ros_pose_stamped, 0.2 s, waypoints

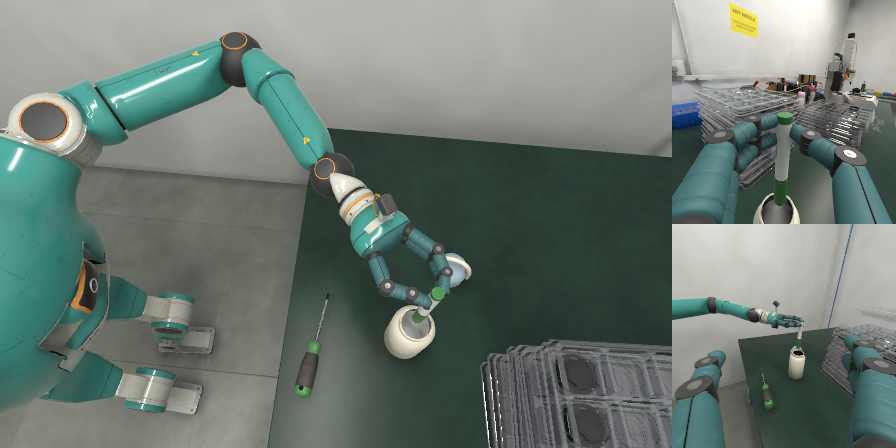R 474 -265 1101, 44 90 -7, 90 -43 12, 126, tips 0 -75 146, 12 74 147, -12 74 147. L 696 32 1027, 65 -76 0, -76 -65 0, 10, tips 0 14 144, 12 -13 146, -12 -13 146. Camera 574 -141 1537, -3 46 -89, 100 9 2
right_pose: {position: {x: 0.4744, y: -0.2649, z: 1.1006}, orientation: {x: -0.596, y: -0.424, z: -0.599, w: 0.327}}
right_gripper: {position: 0.1261}
right_thumb: {thumb_x: 0.0000, thumb_y: -0.0749, thumb_z: 0.1456}
right_index: {index_x: 0.0115, index_y: 0.0736, index_z: 0.1467}
right_middle: {middle_x: -0.0115, middle_y: 0.0736, middle_z: 0.1467}
left_pose: {position: {x: 0.6957, y: 0.0322, z: 1.0274}, orientation: {x: 0.642, y: -0.293, z: 0.643, w: 0.297}}
left_gripper: {position: 0.0100}
left_thumb: {thumb_x: 0.0000, thumb_y: 0.0138, thumb_z: 0.1444}
left_index: {index_x: 0.0115, index_y: -0.0133, index_z: 0.1461}
left_middle: {middle_x: -0.0115, middle_y: -0.0133, middle_z: 0.1465}

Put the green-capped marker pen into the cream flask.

right_pose: {position: {x: 0.4746, y: -0.2648, z: 1.1005}, orientation: {x: -0.596, y: -0.424, z: -0.598, w: 0.327}}
left_pose: {position: {x: 0.6952, y: 0.0310, z: 0.9730}, orientation: {x: 0.642, y: -0.293, z: 0.643, w: 0.298}}
left_gripper: {position: 0.0000}
left_thumb: {thumb_x: 0.0000, thumb_y: -0.0141, thumb_z: 0.1279}
left_index: {index_x: 0.0115, index_y: 0.0089, index_z: 0.1350}
left_middle: {middle_x: -0.0115, middle_y: 0.0099, middle_z: 0.1353}
